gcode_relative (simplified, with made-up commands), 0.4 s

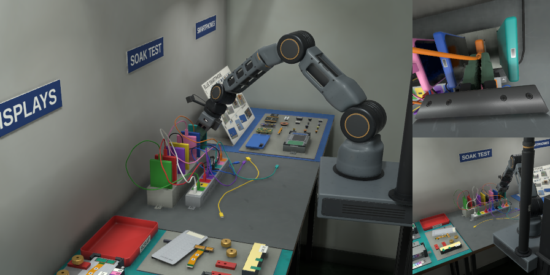R 627 -207 133, 49 -4 -87, -9 -100 -1, 6. Base. Camera 199 1641 802, 20 -92 -34, -98 -21 0

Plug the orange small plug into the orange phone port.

G91 G1 X0.0 Y0.3 Z-3.6 A0.0 B0.2 C-0.1 S0.0
